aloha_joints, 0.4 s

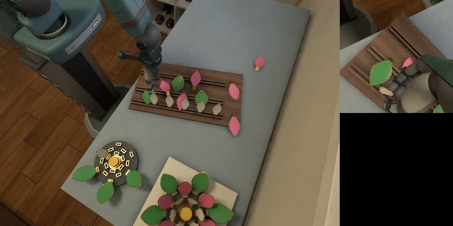R joints -5 31 122 26 -101, 452 -3 124, 16 -58 -80, -21 77 -60, 18, tips 15 30 124, 21 63 126, 4 64 125. Torso joints 686. Base. Camera 701 -266 710, -21 32 -92, 89 46 -4
[-0.084, 0.546, 2.133, 0.462, -1.756, 0.19, 0.015, 0.030, 0.124, 0.021, 0.063, 0.126, 0.004, 0.064, 0.125, 0.686, 0.000, 0.000, 0.000]

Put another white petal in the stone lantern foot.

[-0.094, 0.604, 2.119, 0.419, -1.737, 0.19, 0.015, 0.030, 0.124, 0.021, 0.063, 0.126, 0.004, 0.064, 0.125, 0.686, 0.000, 0.000, 0.000]
